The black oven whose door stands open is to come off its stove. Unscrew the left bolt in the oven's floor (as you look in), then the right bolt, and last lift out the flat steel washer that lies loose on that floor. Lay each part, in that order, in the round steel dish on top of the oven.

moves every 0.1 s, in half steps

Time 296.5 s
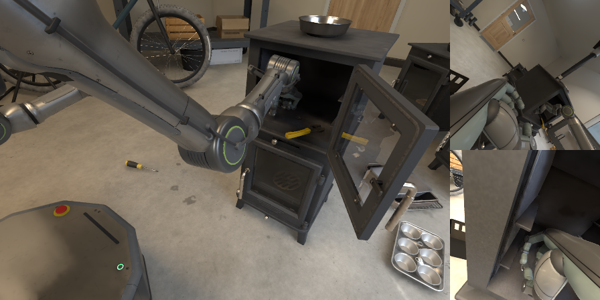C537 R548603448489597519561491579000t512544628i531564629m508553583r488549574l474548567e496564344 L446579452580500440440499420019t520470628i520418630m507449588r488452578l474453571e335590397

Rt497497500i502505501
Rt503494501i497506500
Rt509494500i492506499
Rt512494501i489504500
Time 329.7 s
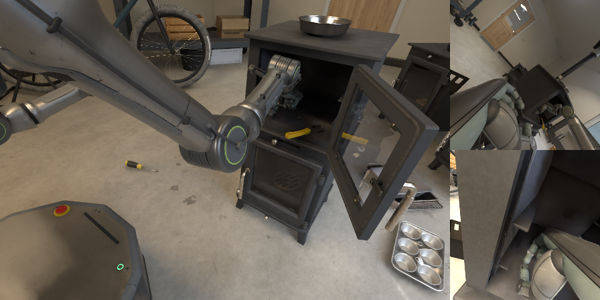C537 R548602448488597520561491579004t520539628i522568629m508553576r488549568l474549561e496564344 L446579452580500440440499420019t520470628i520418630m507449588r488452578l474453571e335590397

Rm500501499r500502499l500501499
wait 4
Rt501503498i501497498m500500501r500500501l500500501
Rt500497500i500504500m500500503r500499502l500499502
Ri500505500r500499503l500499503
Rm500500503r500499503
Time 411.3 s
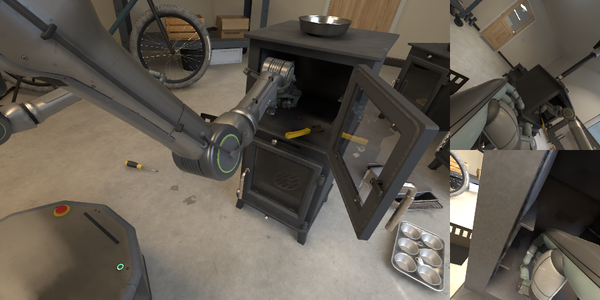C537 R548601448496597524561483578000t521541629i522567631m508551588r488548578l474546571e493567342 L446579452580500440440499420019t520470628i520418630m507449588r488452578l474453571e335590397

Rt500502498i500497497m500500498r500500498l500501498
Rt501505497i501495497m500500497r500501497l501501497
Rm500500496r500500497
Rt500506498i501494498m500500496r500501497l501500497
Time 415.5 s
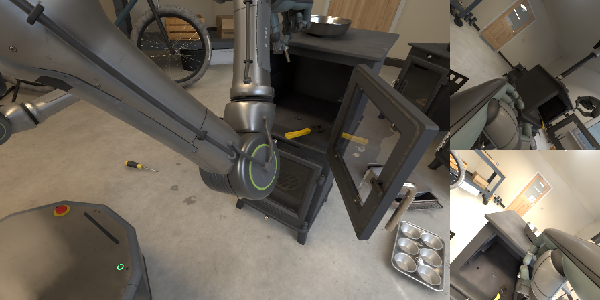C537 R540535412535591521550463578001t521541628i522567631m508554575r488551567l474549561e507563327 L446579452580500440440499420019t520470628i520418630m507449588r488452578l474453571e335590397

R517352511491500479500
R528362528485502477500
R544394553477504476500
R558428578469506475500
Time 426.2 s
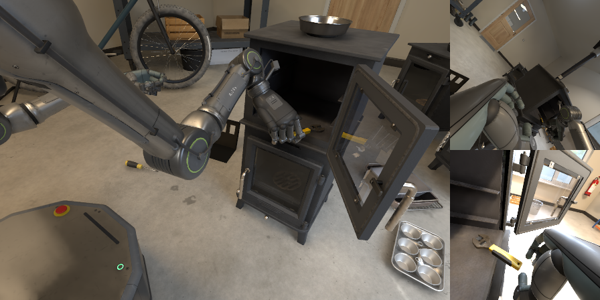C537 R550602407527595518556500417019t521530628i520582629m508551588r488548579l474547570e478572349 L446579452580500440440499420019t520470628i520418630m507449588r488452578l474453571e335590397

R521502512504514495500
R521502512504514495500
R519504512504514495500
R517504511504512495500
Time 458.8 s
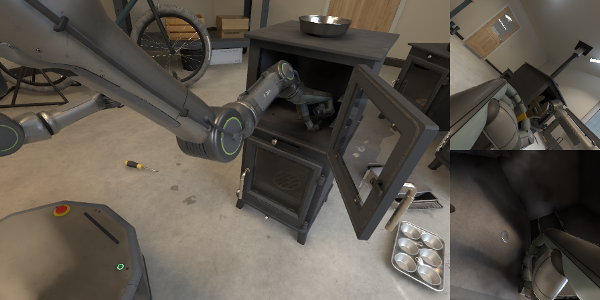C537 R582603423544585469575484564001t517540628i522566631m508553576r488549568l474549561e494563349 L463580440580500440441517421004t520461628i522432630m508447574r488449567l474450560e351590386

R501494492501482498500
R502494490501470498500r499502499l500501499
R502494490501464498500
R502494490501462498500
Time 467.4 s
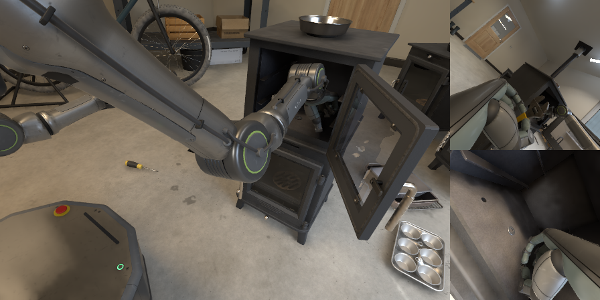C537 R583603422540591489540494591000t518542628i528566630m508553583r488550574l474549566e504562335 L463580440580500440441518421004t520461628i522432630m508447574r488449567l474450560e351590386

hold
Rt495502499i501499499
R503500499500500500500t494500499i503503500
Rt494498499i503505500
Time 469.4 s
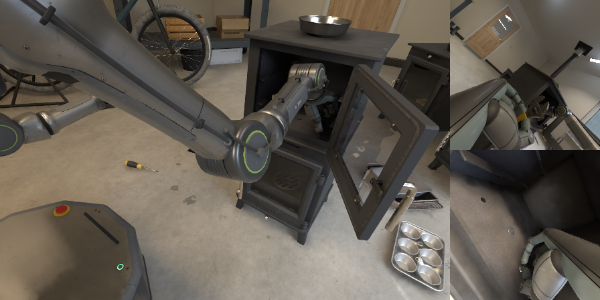C537 R583603423540591489540494591000t517542628i528565631m508553583r488550574l474549566e504562335 L463580440580500440441518421004t520461628i522432630m508447574r488449567l474450560e351590386

Rt495503499i502498499
Rt494501499i503501500
Rt494499499i504503500
Rt498498499i502504500
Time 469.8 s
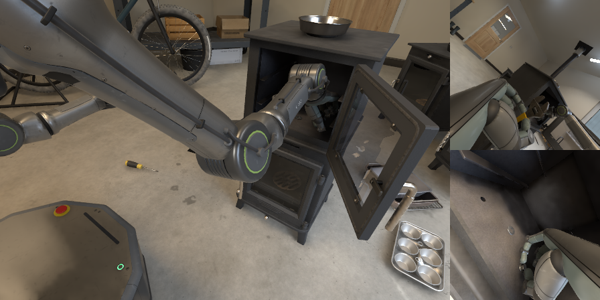C537 R583603422540591489540494591000t511543628i531565630m508553583r488550574l474549566e505562335 L463580440580500440441518421004t520461628i522432630m508447574r488449567l474450560e351590386

Rt504496500i498506501
Rt510495500i492506501
Rt512496500i490504501
Rt509499500i493501500
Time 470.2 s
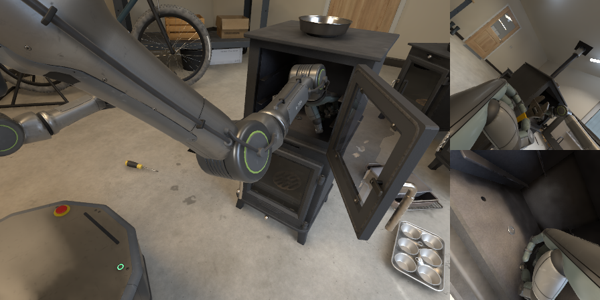C537 R583603422539591489540494591006t519538628i525571630m508553583r488550574l474549566e505562335 L463580440580500440441518421004t520461628i522432630m508447574r488449567l474450560e351590386

Rt504504499i498495499
Rt501510497i501490497
Rt500511497i501489497
Rt498509497
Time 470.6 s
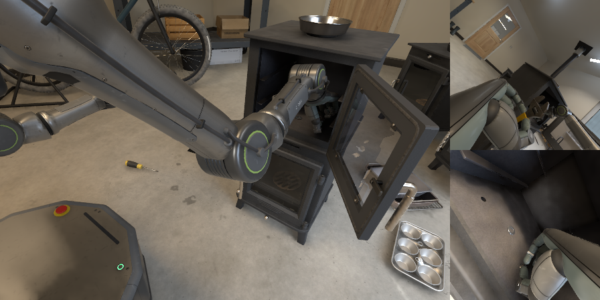C537 R583603423539591489540494591001t523541628i522567631m508553583r488550574l474549566e505562335 L463580440580500440441518421004t520461628i522432630m508447574r488449567l474450560e351590386

Ri502491496
Rt497509496
Rt497509496i503491495
Rt496510496
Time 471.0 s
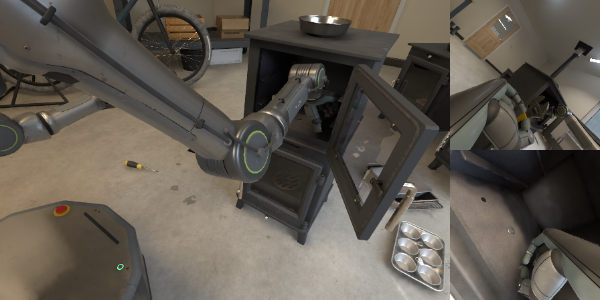C537 R583603422540591489540494591000t521542628i524567631m508553583r488550574l474549566e504562335 L463580440580500440441518421004t520461628i522432630m508447574r488449567l474450560e351590386

Rt496511496i502490495
Ri502490495
Rt498511496
hold
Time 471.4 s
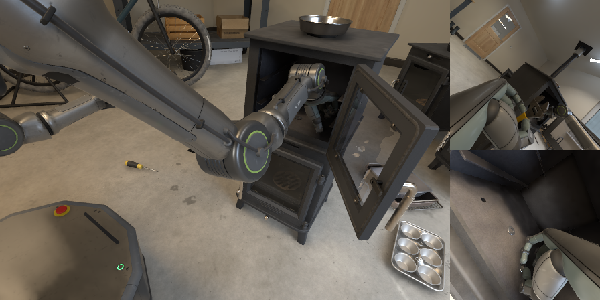C537 R583603422539591489540494591000t516543628i530564630m508553583r488550574l474549566e504562335 L463580440580500440441518421004t520461628i522432630m508447574r488449567l474450560e351590386

Rt495502499i502500499
Rt493500499i503503500
Rt495499499
Rt500496500i499505501
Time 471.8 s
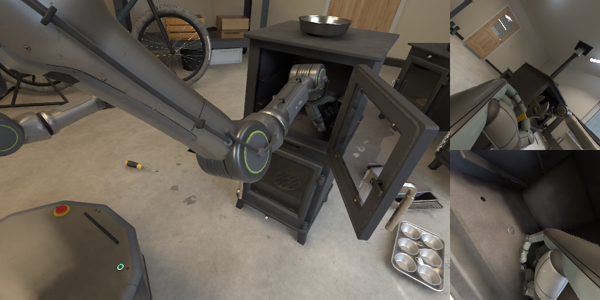C537 R583603422539591489540494591000t510542627i532566629m508553583r488550574l474549566e505562335 L463580440580500440441518421004t520461628i522432630m508447574r488449567l474450560e351590386

Rt508495500i494506501
Rt512496500i490506501
Rt511498500i492502500
Rt506502499i496498499
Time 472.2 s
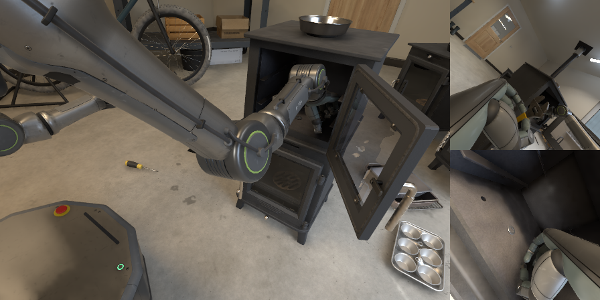C537 R583603422539591489540494591006t522538628i522571630m508553583r488550574l474549566e505562335 L463580440580500440441518421004t520461628i522432630m508447574r488449567l474450560e351590386

Rt502507498i500492498
Rt500511497i501489497
Rt498509498i501491497
Rt498509497
Ri502491495
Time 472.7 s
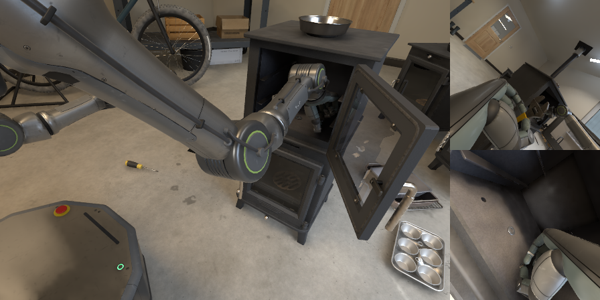C537 R583603422540591489540494591001t522541628i522568631m508553583r488550574l474549566e504562335 L463580440580500440441518421004t520461628i522432630m508447574r488449567l474450560e351590386

Rt497509496i503491495
Rt496510496
Ri503490496
Rt496511496i502490496
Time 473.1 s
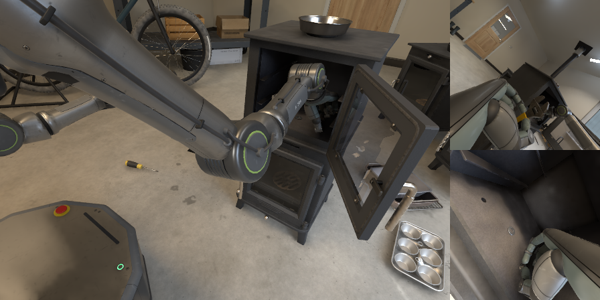C537 R583603423540591489540494591000t519542628i526566631m508553583r488550574l474549566e504562335 L463580440580500440441518421004t520461628i522432630m508447574r488449567l474450560e351590386

hold
Rt498512496 Lt505475486r500499499
Rt495503499i502499499
Rt493501499i504501499
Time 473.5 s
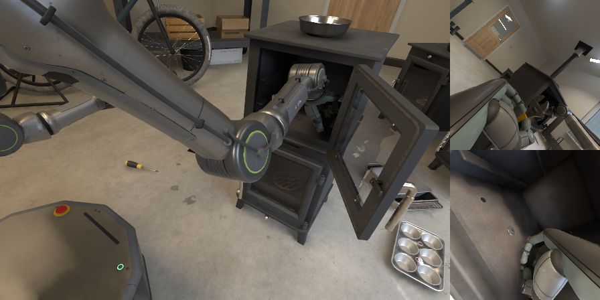C537 R583603422540591489540494591000t513543628i530565630m508553583r488550574l474549566e504562335 L463580440580500440441518421004t522462629i522433630m508447574r488448566l474450560e351590386

Rt494499499i504502500
Rt499497499i502504500
Rt505495500i496506501
Rt511495500i492506501
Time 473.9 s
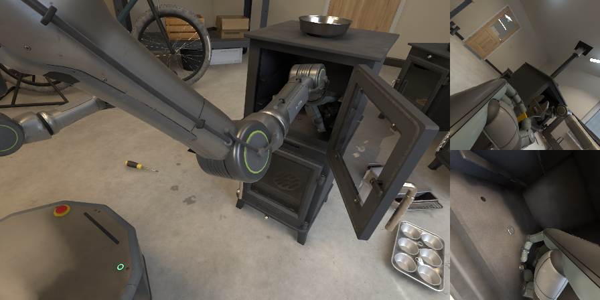C537 R583603422539591489540494591004t513540628i529569630m508553583r488550574l474549566e505562335 L463580440580500440441518421004t522461628i522433630m508447574r488448566l474450560e351590386

Rt512497500i490504501
Rt508500500i494500500
Rt503505498i498494498
Rt501510497i501490497
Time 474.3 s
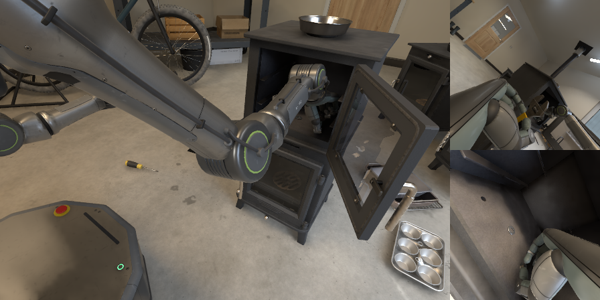C537 R583603422539591489540494591002t523540627i522568629m508553583r488550574l474549566e505562335 L463580440580500440441518421004t522461628i522433630m508447574r488448566l474450560e351590386

Rt500511497i501489497
Rt498509498
Rt498509497i502491496
Rt497509496
Rt497510496i503491495
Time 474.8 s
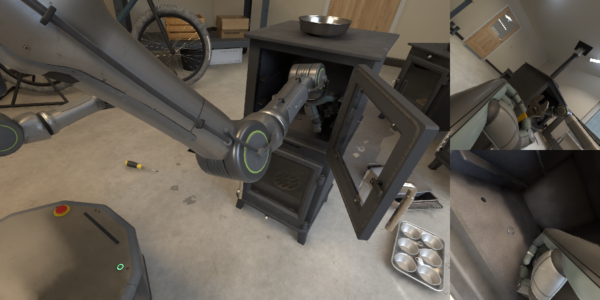C537 R583603422540591489540494591001t522541628i522567631m508553583r488550574l474549566e504562335 L463580440580500440441518421004t522461628i522433630m508447574r488448566l474450560e351590386

Rt496510496i503491495
Rt497511496i503490495
Rt498511496i502490495
Rt499511496
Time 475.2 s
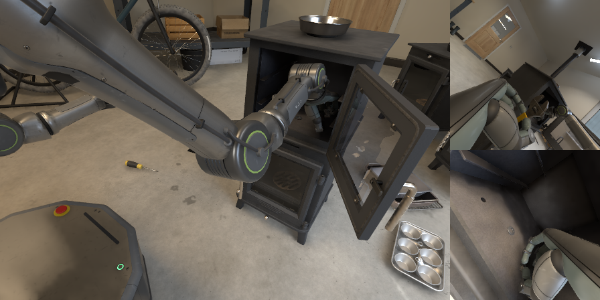C537 R583603422539591489540494591000t517542628i528566631m508553583r488550574l474549566e504562335 L463580440580500440441518421004t522461628i522433630m508447574r488448566l474450560e351590386

Rt499512496i499491495
Rt494502499i503500499
Rt493499499i504502500 Lt502476486i505523483
Rt495498499i502504500
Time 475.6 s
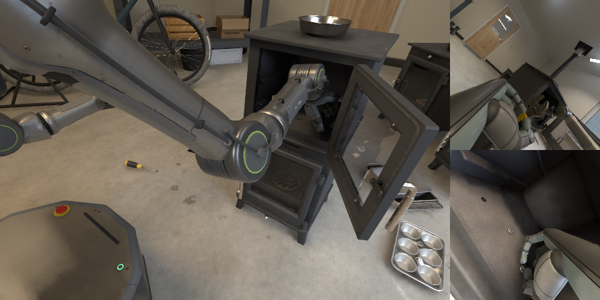C537 R583603422540591489540494591000t511543628i531564629m508553583r488550574l474549566e504562335 L463580440580500440441518421004t522461628i522432630m508447574r488448566l474450560e351590386

Rt502495500i499506501
Rt509495500i493507501
Rt512496500i490505501
Rt510499499i492502500
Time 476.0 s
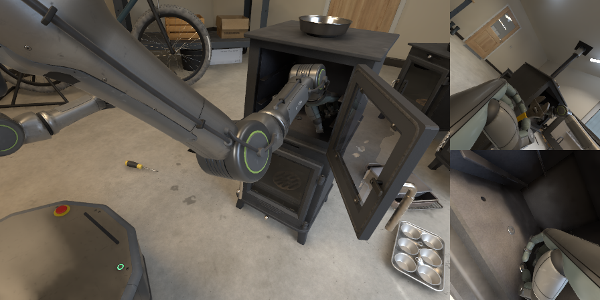C537 R583603422539591489540494591006t518538628i525572630m508553583r488550574l474549566e505562335 L463580440580500440441518421004t521461628i522432630m508447574r488448566l474450560e351590386

Rt505503499i497496499
Rt501509498i500491498
Rt500511497i501489497
Rt498509498i501491497
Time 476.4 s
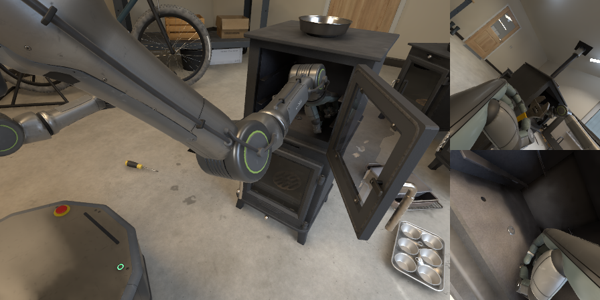C537 R583603422539591489540494591001t523541627i522567630m508553583r488550574l474549566e505562335 L463580440580500440441518421004t521461628i522432630m508447574r488448566l474450560e351590386

hold
Rt497509496i502491495
Ri503491495
Rt496510496
Rt496510496i503490495
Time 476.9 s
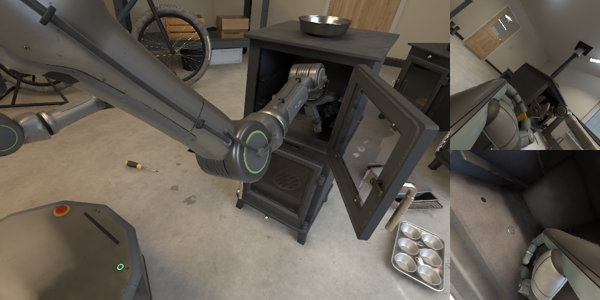C537 R583603422540591489540494591000t520542628i524567631m508553583r488550574l474549566e504562335 L463580440580500440441518421004t521461628i522432630m508447574r488448566l474450560e351590386

Rt497511496i502490495
Rt498511496
Rt499512496i500491496
Rt495503500i503499500
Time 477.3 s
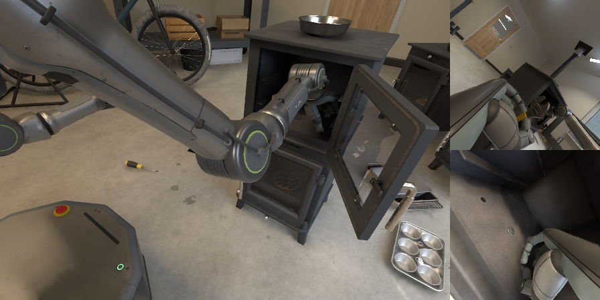C537 R583603422540591489540494591000t516543628i529565630m508553583r488550574l474549566e504562335 L463580440580500440441518421004t521461628i522432630m508447574r488448566l474450560e351590386

Rt494500499i504501500
Rt494499499i503503500
Rt499496499i500505500
Rt506495500i495507501
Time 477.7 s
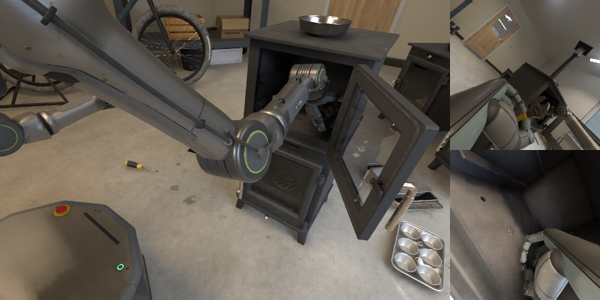C537 R583603422539591489540494591000t510542628i532566629m508553583r488550574l474549566e505562335 L463580440580500440441518421004t521461628i522432630m508447574r488448566l474450560e351590386

Rt512496500i491506501
Rt512497500i491503501
Rt507501499i495498499
Rt502506498i499493498
